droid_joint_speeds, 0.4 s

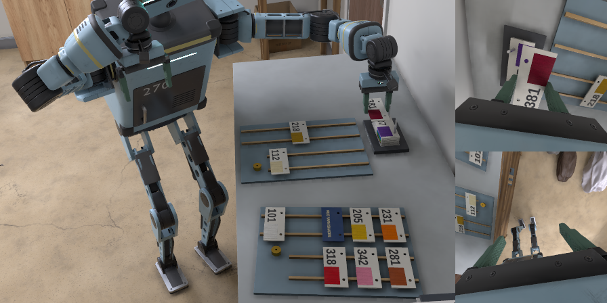R joints 141 37 -70 106 -60 115 -101, 398 -167 363, 0 0 -100, 0 -100 0, 110. L joints 108 63 -71 74 83 -98 -20, 547 513 115, 0 0 -100, -49 -87 0, 55. Torso joints 395. Base. Camera 1655 -552 1088, -73 35 -59, 49 87 -9

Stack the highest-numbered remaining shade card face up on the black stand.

[0.00, 0.00, 0.00, 0.00, 0.00, 0.00, 0.00, 0.00, 0.02, -0.08, 0.00, -0.18, -0.04, 0.00, -0.11, 0.57, 0.000, 0.000, 0.000, 0.000]
